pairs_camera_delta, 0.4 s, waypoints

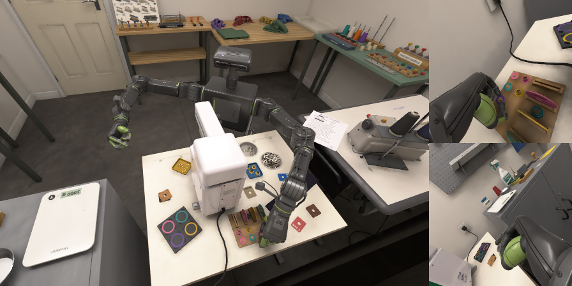R -358 10 797, 75 60 -28, -63 55 -55, 0, tips 21 44 80, 17 48 125, 6 44 74, -10 40 66, -22 39 60. L 171 341 713, -21 63 74, 31 -68 67, 7, tips 17 -30 106, 18 -61 108, 6 -43 71, -10 -41 63, -22 -40 57. Base. Camera 1515, 4 -68 -73

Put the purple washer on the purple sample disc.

R: thumb thumb_x=+0 thumb_y=+0 thumb_z=+0 index index_x=+0 index_y=+0 index_z=+0 middle middle_x=+0 middle_y=+0 middle_z=+1 ring ring_x=+0 ring_y=+0 ring_z=+0 little little_x=+0 little_y=+0 little_z=+0 | L: position x=+1 y=-31 z=-30 rotation rx=+0.3 ry=-0.3 rz=+0.3 grip=-1 thumb thumb_x=+0 thumb_y=-1 thumb_z=-1 index index_x=+0 index_y=+2 index_z=+0 middle middle_x=+0 middle_y=+0 middle_z=+1 ring ring_x=+0 ring_y=+0 ring_z=+0 little little_x=+1 little_y=+0 little_z=+1
